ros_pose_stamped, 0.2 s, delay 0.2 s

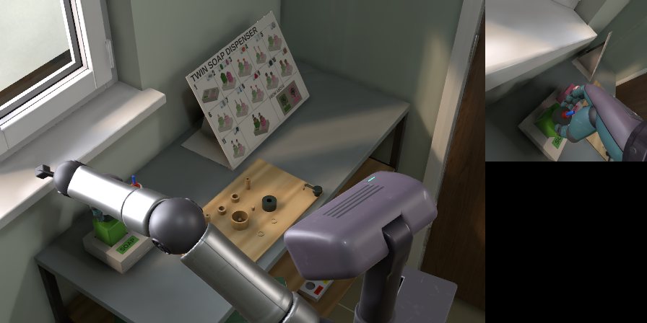R 678 -189 138, 0 0 -100, 8 -100 0, 34, tips 16 19 125, 24 69 126, 6 69 125, -10 43 56, -22 42 51. Base. Camera -155 716 1354, 34 -66 -67, -89 -45 -1
pose: {position: {x: 0.6784, y: -0.1894, z: 0.1384}, orientation: {x: 0.999, y: 0.042, z: 0.001, w: 0.001}}
gripper: {position: 0.0345}
thumb: {thumb_x: 0.0159, thumb_y: 0.0194, thumb_z: 0.1247}
index: {index_x: 0.0237, index_y: 0.0687, index_z: 0.1260}
middle: {middle_x: 0.0064, middle_y: 0.0691, middle_z: 0.1254}
ring: {ring_x: -0.0101, ring_y: 0.0432, ring_z: 0.0559}
little: {little_x: -0.0218, little_y: 0.0418, little_z: 0.0510}
base: {forward: 0.0000, left: 0.0000, turn_left: 0.000}

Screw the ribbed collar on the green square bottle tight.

pose: {position: {x: 0.6786, y: -0.1893, z: 0.1381}, orientation: {x: 0.999, y: 0.042, z: 0.000, w: 0.001}}
gripper: {position: 0.0526}
thumb: {thumb_x: 0.0153, thumb_y: 0.0126, thumb_z: 0.1246}
index: {index_x: 0.0235, index_y: 0.0803, index_z: 0.1260}
middle: {middle_x: 0.0064, middle_y: 0.0792, middle_z: 0.1254}
ring: {ring_x: -0.0100, ring_y: 0.0405, ring_z: 0.0616}
little: {little_x: -0.0208, little_y: 0.0397, little_z: 0.0552}
